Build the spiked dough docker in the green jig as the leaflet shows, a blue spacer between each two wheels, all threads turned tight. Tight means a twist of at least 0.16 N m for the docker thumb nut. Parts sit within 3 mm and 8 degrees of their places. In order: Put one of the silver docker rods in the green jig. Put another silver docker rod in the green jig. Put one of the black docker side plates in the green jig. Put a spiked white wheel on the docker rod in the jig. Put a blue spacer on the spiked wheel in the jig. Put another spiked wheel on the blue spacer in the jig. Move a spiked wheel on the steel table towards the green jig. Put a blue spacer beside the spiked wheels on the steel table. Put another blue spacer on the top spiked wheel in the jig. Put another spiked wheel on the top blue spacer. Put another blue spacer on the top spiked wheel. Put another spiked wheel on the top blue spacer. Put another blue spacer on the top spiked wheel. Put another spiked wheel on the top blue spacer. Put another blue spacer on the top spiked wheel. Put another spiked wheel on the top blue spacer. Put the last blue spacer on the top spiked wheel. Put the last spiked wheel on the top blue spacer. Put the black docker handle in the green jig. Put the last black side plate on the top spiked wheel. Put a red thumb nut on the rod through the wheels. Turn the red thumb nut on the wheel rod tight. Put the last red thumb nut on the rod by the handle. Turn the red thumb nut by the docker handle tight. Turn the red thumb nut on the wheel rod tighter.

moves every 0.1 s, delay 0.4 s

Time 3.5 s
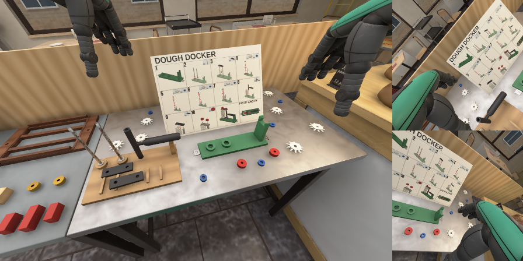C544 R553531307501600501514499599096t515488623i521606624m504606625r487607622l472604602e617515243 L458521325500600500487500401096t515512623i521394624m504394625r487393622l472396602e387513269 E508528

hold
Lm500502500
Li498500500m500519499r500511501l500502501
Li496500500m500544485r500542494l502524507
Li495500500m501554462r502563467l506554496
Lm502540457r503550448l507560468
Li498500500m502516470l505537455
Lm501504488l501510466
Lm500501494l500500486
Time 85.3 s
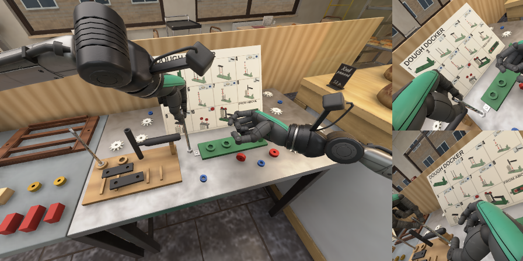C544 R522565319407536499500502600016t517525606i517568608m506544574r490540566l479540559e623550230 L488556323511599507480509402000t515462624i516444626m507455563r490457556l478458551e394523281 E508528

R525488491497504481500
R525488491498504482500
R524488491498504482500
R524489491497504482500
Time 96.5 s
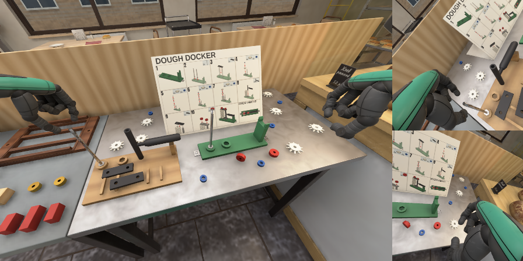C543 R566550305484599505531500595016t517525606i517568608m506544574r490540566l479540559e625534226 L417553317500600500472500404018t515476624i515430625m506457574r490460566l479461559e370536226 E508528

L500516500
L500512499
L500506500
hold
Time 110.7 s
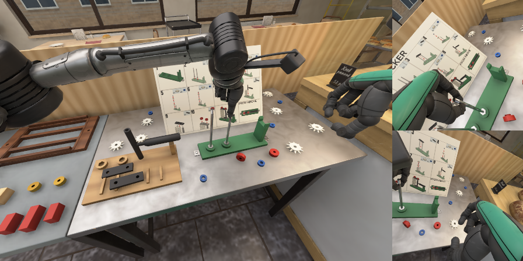C544 R566550305484599505531500595016t517525606i517568608m506544574r490540566l479540559e625534226 L522564337501600500471500404000t515464624i517446626m506455562r490458556l478459551e430521299 E508528

Lt500499500i500501500
Lt500501500i500499500
Lt500501500i500498500
L500500499t500502500i500498500
Lt500502500i499497500
Lt500508500i499490500m500500502r500501502l500501502
Lt500510500i499487500m500501507r500502506l501502505
Lt500507500m500501505l500501504
Lt500502500m500501507
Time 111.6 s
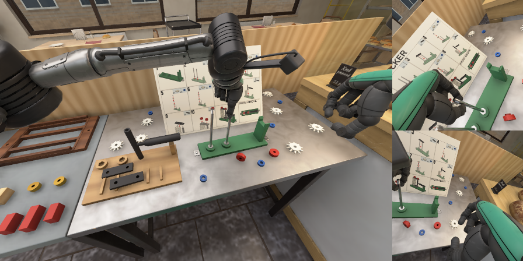C544 R566550305484599505531500595016t517525606i517568608m506544574r490540566l479540559e625534226 L522564337501600500471500404003t515467624i517444626m506455562r490458556l478459551e430521299 E508528

Lm500500505r500500502l500500502
Lm500500505r500500502
Lr500500502
Lr500500502l500500502
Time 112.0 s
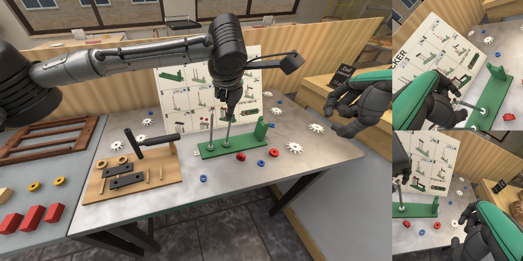C544 R566550305484599505531500595016t517525606i517568608m506544574r490540566l479540559e625534226 L522564337501600500471500404017t515476624i516431626m506456568r490460562l478460555e430521299 E508528

L500496500r500500502
L500488500
L498481500l501500501
L494480499e497489497
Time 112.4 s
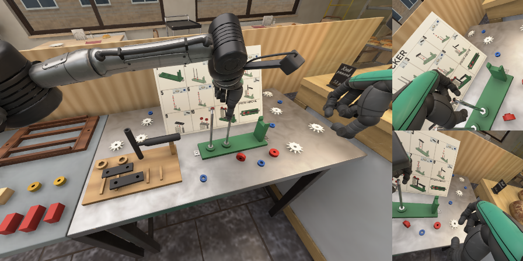C544 R566550305484599505531500595016t517525606i517568608m506544574r490540566l479540559e625534226 L522564337501600500471500404017t515475624i515430626m506457574r490460564l478460558e430521299 E508528

L488482499
L481485499
L481491499l500501500
L489496499
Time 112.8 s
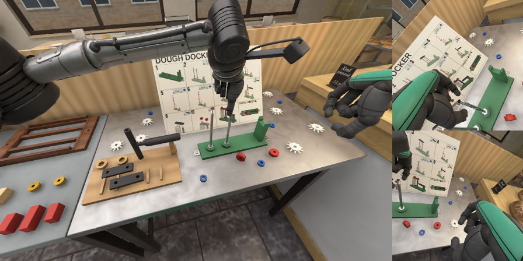C544 R565550305484599505531500595016t517525606i517568608m506544574r490540566l479540559e625534226 L521557337501600500471500404017t515475624i515430626m506457574r490460566l479460559e429518298 E508528

hold
L501499500
hold
R497500500500499500500t499495500i499505500 L496498500500498500500
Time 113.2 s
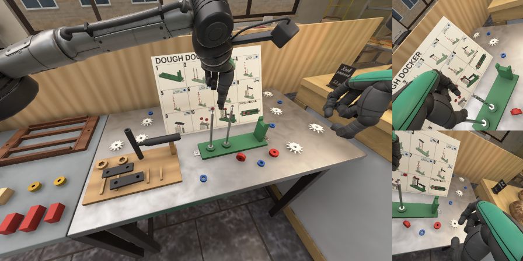C544 R566550305484599505531500595016t517525606i517568608m506544574r490540566l479540559e626534226 L515553337501600500471500404017t515475624i515430626m506457574r490460566l479461559e424517297 E508528

R490502500500498501500t499494501i499506500 L487495501500495499500
R480506499500497502500t499495500 L476490502500491497500
R468510499500495502500 L464486503500487495500
R458513499500493503500 L456484504500484494500e466498485
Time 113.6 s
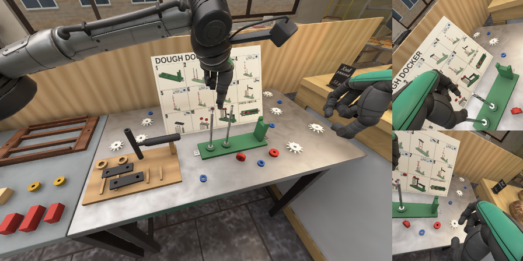C544 R565550305484599505530500595017t517524606i517569608m506544574r490540566l479540559e625534226 L514553337501600500472500404017t515475624i515430626m506457574r490460566l479461559e423517296 E508528

R451515499500491504500 L453483504500483493500e466496482
R449516499500491504500 L452482504500482493500
R448516499500491504500 L452481504500482494500
R448516499500491504500e480511536 L452482504500482494500
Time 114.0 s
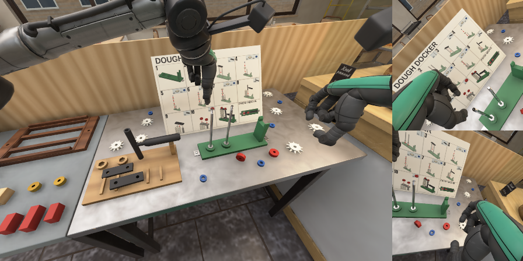C544 R553554305480598504523501597025t516520607i516574608m506544574r490540566l479540559e623537234 L501548338507600501489502401017t515475624i515430626m506457574r490460566l479461559e413517292 E508528

R449516499501491504500e478511534 L452482504500483494500
R449516499501491504500e475512533 L456483503500484494500
R448517499500491504500e473514532 L463486502500486495500
R448516499500491505500e470513529 L474489502500490497500
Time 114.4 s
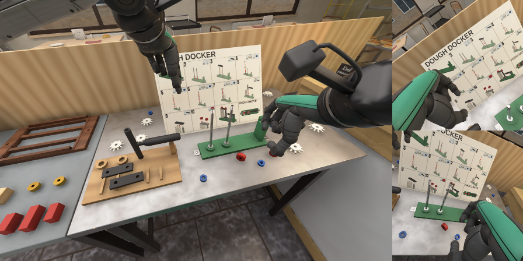C544 R531561304474597500510502599025t516520606i516574608m506544574r490540566l479540559e616542250 L481540340517598505516502401017t515475624i515430626m506457574r490460566l479461559e399517284 E508528

R449516499500491505500 L484494501500494498500
R449516499500491504500 L492497501500497499500
R449517499501491504500
R448517499501491505500
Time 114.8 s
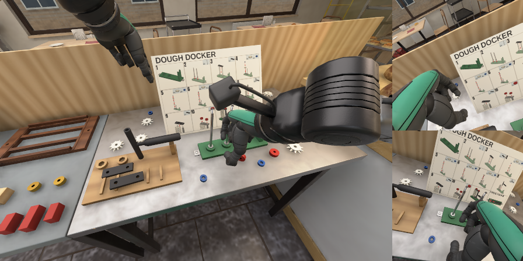C544 R508568304469595497496502600025t516520606i516574608m506544574r490540566l479540559e604547264 L465534341523597509535500406017t515475624i515430626m506457574r490460566l479461559e391518277 E508528

R449516500500492505500e466511517
R449516500500492504500e465509515 L500499499
R449516500501491504500e464510512
R451517500501491505500l500499501e466512509
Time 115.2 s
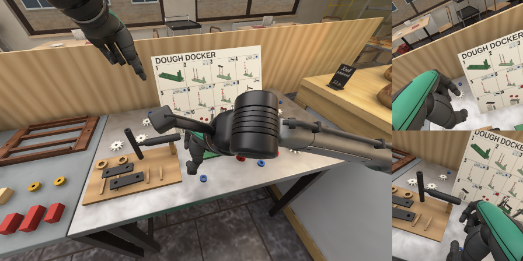C544 R486575304464593492483501598025t516520606i516574608m506544574r490540566l479540559e590554273 L463533342524597510538500407017t515475624i515430626m506457574r490460566l479461559e390518276 E508528

R456519500501492505500e470512505
R467522501501494504500
R481524500
R493522500
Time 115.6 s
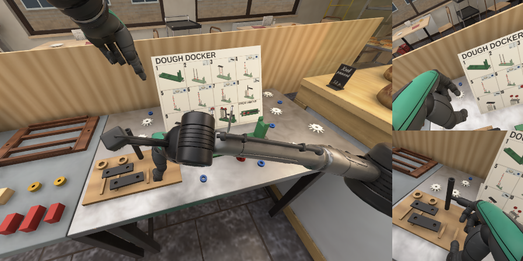C544 R464582304461591487470500595025t516520606i516574608m506544574r490540566l479539559e574558279 L463533342524597510538500407017t515475624i515430626m506457574r490460566l479461559e391518276 E508528

R499512501
R500503501500500500500
hold
hold
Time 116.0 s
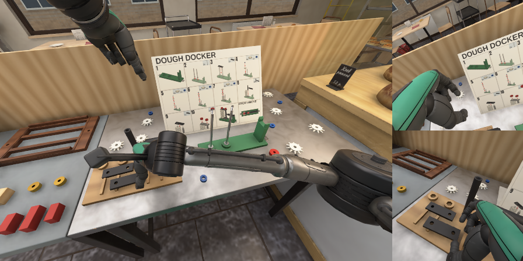C543 R454592303459590485464499593025t516520606i516574608m506544574r490540566l479539560e567563279 L463534342524597510538500407017t515475624i515430626m506457574r490460566l479461559e390518276 E508528

hold
R497508504500501500500
R493517506
R493520505
R497516502
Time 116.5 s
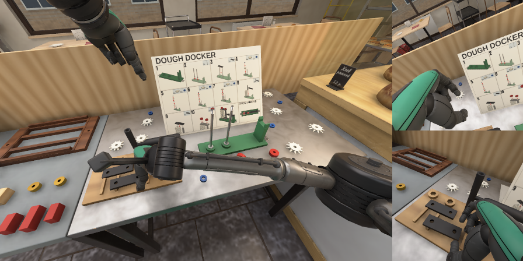C543 R454592304459590485464499593025t516520606i516574608m506544574r490540566l479539560e567563279 L463533342524597510538500407017t515475624i515430626m506457574r490460566l479461559e390518276 E508528

R500509500
hold
R500500500
hold
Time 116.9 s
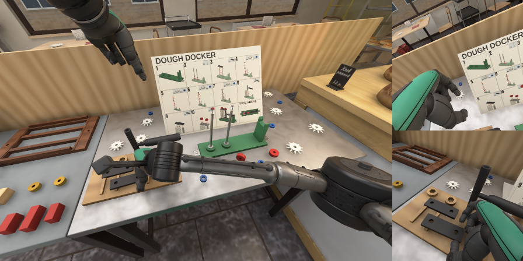C544 R452599306459590486465499594025t516520606i516574608m506544574r490540566l479539560e565566278 L463534342524597510538500407017t515475624i515430626m506457574r490460566l479461559e390518276 E508528

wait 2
Rt501505500i501494500
Rt501510500i501489500
R500500500t501510500i501489500
Rt501508500i501495500
Rt500498499i501497498m500500499l500501499
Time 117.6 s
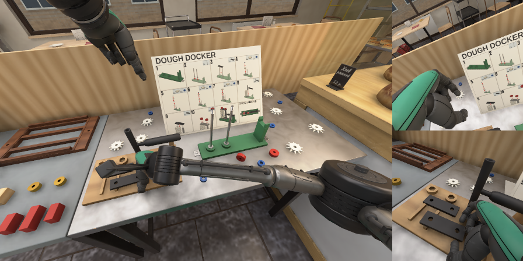C543 R452600306458590486465499594024t516520606i516574608m506544574r490540566l479539560e565567277 L463533342524597510538500407017t515475624i515430626m506457574r490460566l479461559e390518276 E508528

Rt500502497i501494496m500500497r500500497l501500498
Rt500505496i502491495l501500497
Rt500507497m500500497r500500497l501500497
Rt500509497i501489496m500500497r500500497
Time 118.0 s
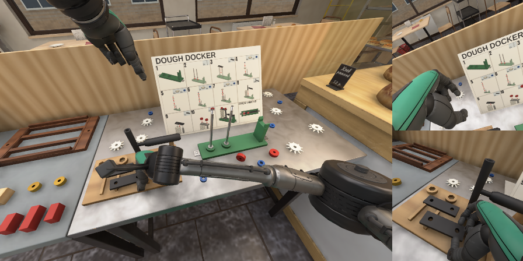C543 R452600306458590486465499594014t517526608i517567609m506544574r490540566l479539560e565567278 L463533342524597510538500407017t515475624i515430626m506457574r490460566l479461559e390518276 E508528

Ri501489496m500500497r500500497l500500497
Rm500500497r500500497
Rm500500497r500500497l500501498
Rm500500497r500501497l500501498
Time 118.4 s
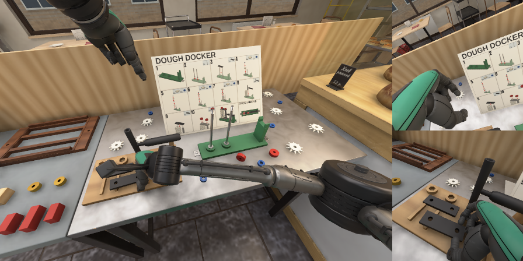C543 R452601306459590486465499594015t518526606i518566608m506544570r490540563l479539556e565567277 L463533342524597510538500407017t515475624i515430626m506457574r490460566l479461559e390518276 E508528

R500494500
R501484500m500500497l500501498e500490505
R507474503m500501498r500501499
R518469509499501500500
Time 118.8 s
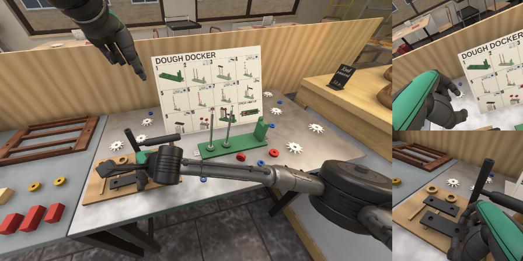C543 R452600306459590486465499594014t517526607i517566608m506544566r490540559l479540554e565567277 L463533342524597510538500407017t515475624i515430626m506457574r490460566l479461559e390518276 E508528

R529467514499502501500
R535464517499502502500m500501499r499501499l500501499
R538463518e531481497
R539462519499502501500
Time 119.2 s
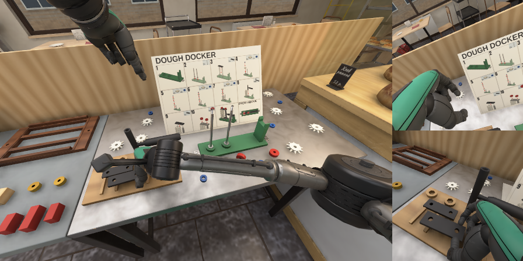C544 R454593307458590486465499594015t517526607i517566608m506544563r490541557l478541551e568562279 L463533342524597510538500407017t515475624i515430626m506457574r490460566l479461559e391518276 E508528

R539462519499502501500
R538462519499502501500
R538462519500502501500
R539462519499502501500
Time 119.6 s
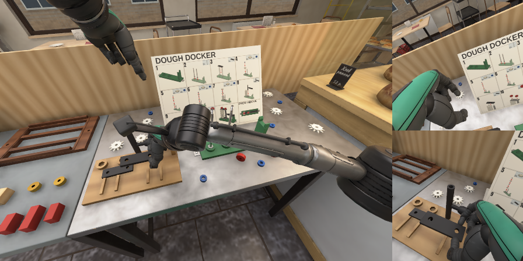C544 R469578314456589486468499595015t517526607i517566608m506546562r490542556l478542551e581555278 L463533342524597510538500407017t515475624i515430626m506457574r490460566l479461559e390518276 E508528

R539462519499502502500
R539463518499502502500e518483492
R541469520499502501500e518485491
R545478522499502501500
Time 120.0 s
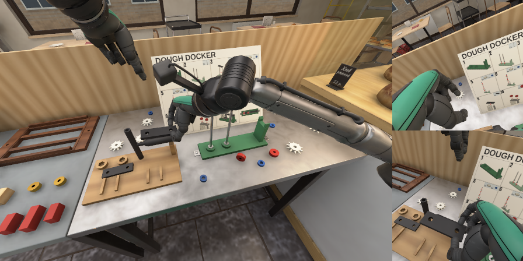C544 R485562322454588487471499596015t517526607i517566608m506546562r490542556l478542551e590549274 L463533342524597510538500407017t515475624i515430626m506457574r490460566l479461559e390518276 E508528

R547491523500502501500
R546504522500502501500
R537513518499502501500
R524517512 L500500500
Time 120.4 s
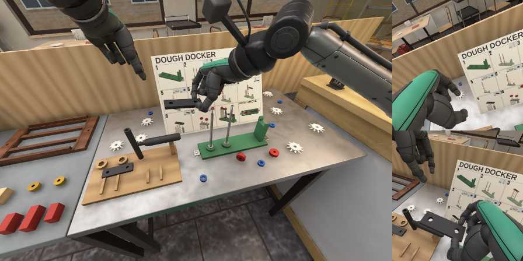C544 R502547330452587487474500597015t517526607i517566608m506546562r490542556l478542551e598543270 L463533341524597510538500407017t515475624i515430626m506457574r490460566l479461559e390518276 E508528

R512514506
R505507502
hold
hold
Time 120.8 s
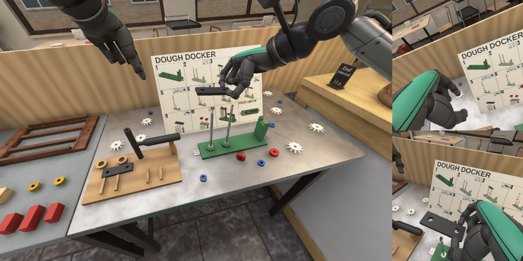C544 R520550338450586488477501597015t517526607i517566608m506546562r490542556l478542551e603546265 L463533341524597510538500407017t515475624i515430626m506457574r490460566l479461559e390518276 E508528

hold
hold
R499499499
hold
R499499499
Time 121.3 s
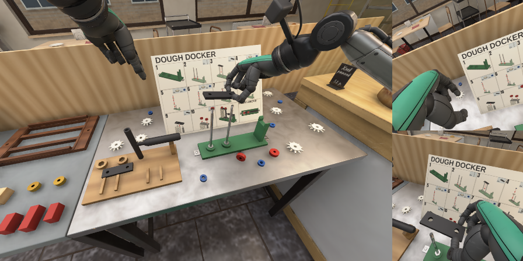C544 R522552339450586488477501597015t517526607i517566608m506546562r490542556l478542551e604547264 L463533341524597510538500407017t515475624i515430626m506457574r490460566l479461559e390518276 E508528

hold
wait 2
R503503497501499497500
R505506494501499493500
R506506493501499491500
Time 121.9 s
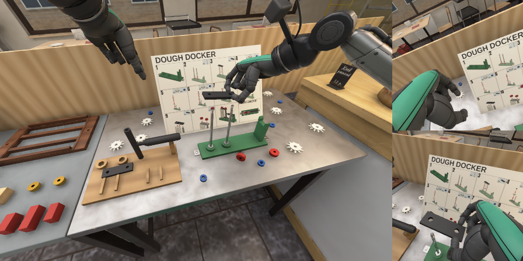C544 R522552339450586488477501597015t517526607i517566608m506546562r490542556l478542551e604547264 L463533341524597510538500407017t515475624i515430626m506457574r490460566l479461559e390518276 E508528

R505505494501499492500
R503504496
hold
hold
hold
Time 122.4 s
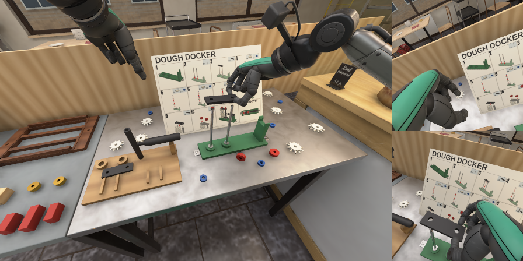C544 R524555337459590488476501597015t517526607i517566608m506546562r490542556l478542551e605545264 L463533341524597510538500407017t515475624i515430626m506457574r490460566l479461559e390518276 E508528

hold
R500500500500499499500
R500502500
R500504500499500500500
R500506499
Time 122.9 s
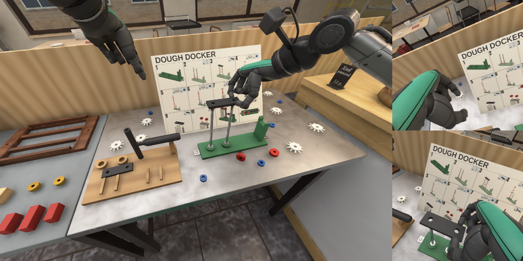C544 R524556336461591488475502597015t517526607i517566608m506546562r490542556l478542551e605545263 L463533341524597510538500407017t515475624i515430626m506457574r490460566l479461559e390518276 E508528

R500506499
R500505500
R500505500
hold
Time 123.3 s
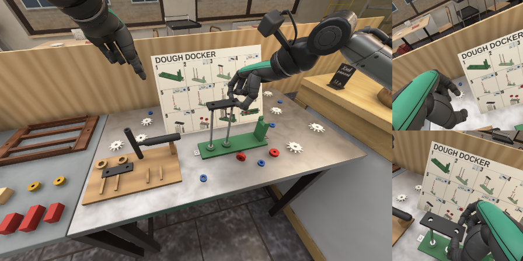C544 R524557336462591487475503597015t517526607i517566608m506546562r490542556l478542551e605546263 L463533341524597510538500407017t515475624i515430626m506457574r490460566l479461559e390518276 E508528

hold
hold
R500511499e503501496
R500524499
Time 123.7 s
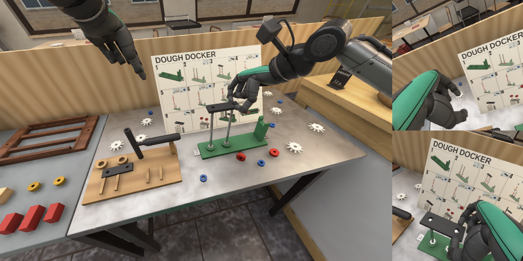C544 R524559336461591487475503597015t517526607i517566608m506546562r490542556l478542551e605547263 L463533341524597510538500407017t515475624i515430626m506457574r490460566l479461559e390518276 E508528

R500536500
R500542500
R500545500
R500544500
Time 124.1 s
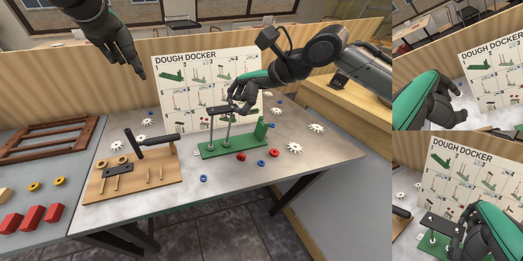C544 R524564336462591487475503597015t517526607i517566608m506546562r490542556l478542551e606548262 L463533342524597510538500407017t515475624i515430626m506457574r490460566l479461559e390518276 E508528

R500542500501501500500
R500538499
R500528499t499509496r500501500e501507496
R500518500
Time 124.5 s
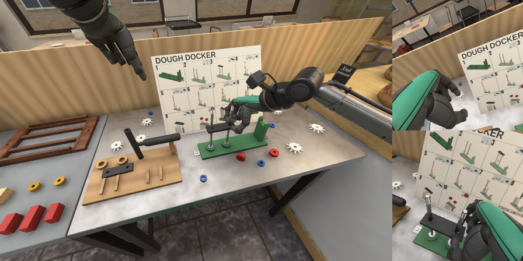C544 R524583336462591487474503597015t517526607i517566608m506546562r490542556l478542551e606556258 L463533342524597510538500407017t515475624i515430626m506457574r490460566l479461559e390518276 E508528

R500508500
hold
R500500499
hold
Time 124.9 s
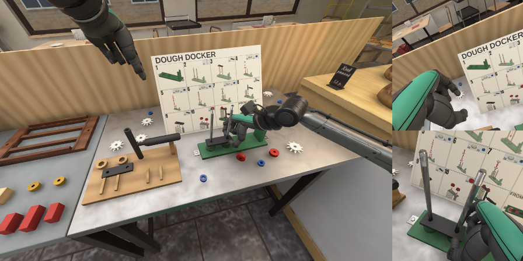C544 R524595336461591488475502597015t517526607i517566608m506546562r490543556l478542551e607559256 L463533341524597510538500407017t515475624i515430626m506457574r490460566l479461559e390518276 E508528

hold
hold
R500499500t500505498i501494498
Rt501500500i500499500
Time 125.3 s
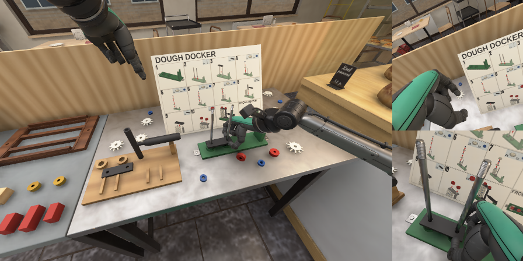C544 R524596336461592488475502597015t517526607i517566608m506546562r490543556l478542550e607560256 L463533341524597510538500407017t515475624i515430626m506457574r490460566l479461559e390518276 E508528

Rt500499500i500501500
Rt500498500i500502500
Rt499497500i500503500
Rt499496500i499505500m500499502r500499501l500499501
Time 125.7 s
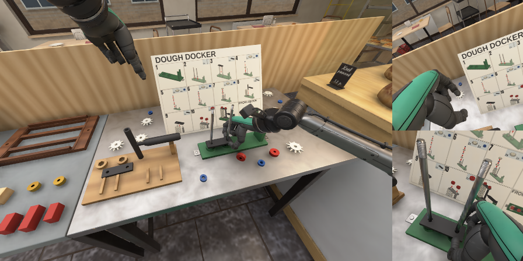C544 R524596336462592488475502597015t517526607i517566609m506546562r490543556l478542550e607560256 L463533341524597510538500407017t515475624i515430626m506457574r490460566l479461559e390518276 E508528

Rt498492500i499509499m500498506r500497503l501497503
Ri499508499m500498507r500498506l500499504
Rt500496500m500499507r500499504l500499503
Rm500500506r500500503l501499505
